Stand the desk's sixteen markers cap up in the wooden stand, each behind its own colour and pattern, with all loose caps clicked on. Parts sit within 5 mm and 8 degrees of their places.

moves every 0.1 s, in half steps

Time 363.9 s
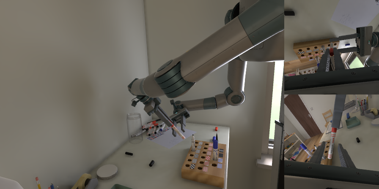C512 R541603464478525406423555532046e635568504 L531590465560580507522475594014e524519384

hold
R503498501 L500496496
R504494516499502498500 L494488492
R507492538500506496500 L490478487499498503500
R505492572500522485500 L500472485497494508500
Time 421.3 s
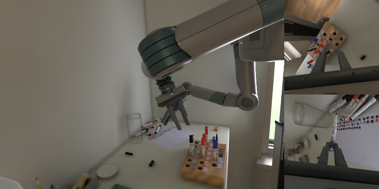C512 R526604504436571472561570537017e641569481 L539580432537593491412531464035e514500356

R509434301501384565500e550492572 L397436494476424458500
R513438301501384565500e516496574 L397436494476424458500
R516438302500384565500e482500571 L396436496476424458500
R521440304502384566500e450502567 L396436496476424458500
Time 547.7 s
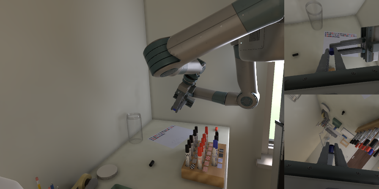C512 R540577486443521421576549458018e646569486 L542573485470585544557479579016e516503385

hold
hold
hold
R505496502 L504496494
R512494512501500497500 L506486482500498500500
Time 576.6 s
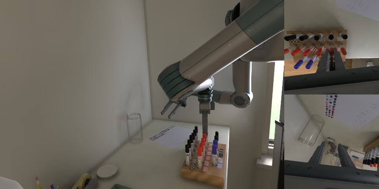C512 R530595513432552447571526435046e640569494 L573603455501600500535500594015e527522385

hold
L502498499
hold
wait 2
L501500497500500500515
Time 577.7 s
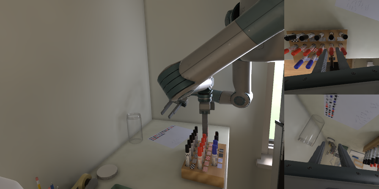C512 R530595513432552447571526435046e641569494 L573603455501600500535500594030e527522385

L503464497
L506434489
L515406479
L523384462e469450498
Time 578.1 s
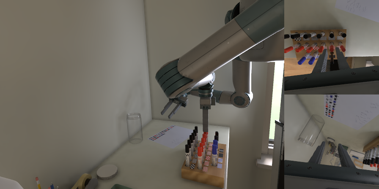C512 R530595513432552447571526435046e641569494 L573595454500600500535500594030e525519385

L531382454
L528398453
L522426465
L514456477
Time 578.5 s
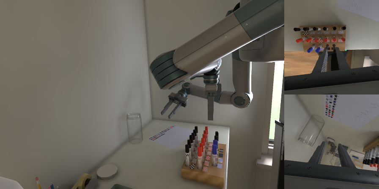C512 R530595513432552447571526435046e641569494 L577578448500600501535500594030e521512385

hold
hold
hold
hold
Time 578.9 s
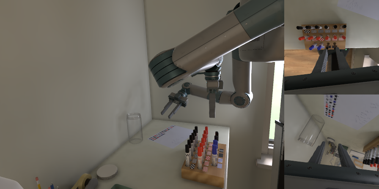C512 R530595513432552447571526435046e641569494 L578576446500600500535500594030e520511385

hold
hold
hold
hold
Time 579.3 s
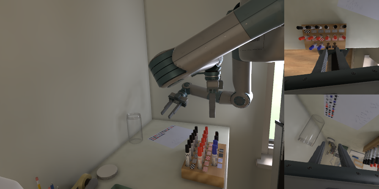C512 R530595513432552447571526435046e641569494 L578576446500600500535500594030e520511385

hold
hold
hold
hold
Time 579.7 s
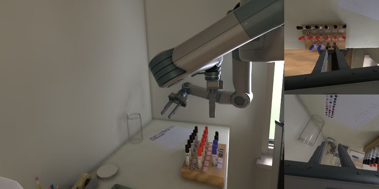C512 R530595513432552447571526435046e641569494 L578576446500600500535500594030e520511385

done
